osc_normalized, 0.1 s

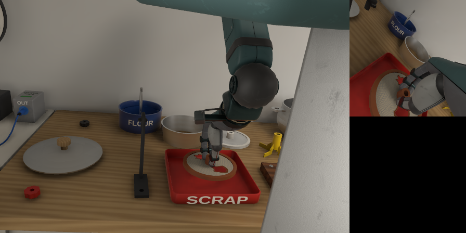R 299 -36 60, 2 -1 -100, 98 -20 2, 13, tips 15 32 124, 24 59 125, 6 60 125. Camera -205 274 384, 86 -36 -37, -36 -93 9

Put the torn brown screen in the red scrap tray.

[-0.001, 0.000, -0.051, -0.003, -0.007, 0.007, 1.00, 0.000, 0.000, 0.000, 0.000, 0.000, 0.000, 0.000, 0.000, 0.000]
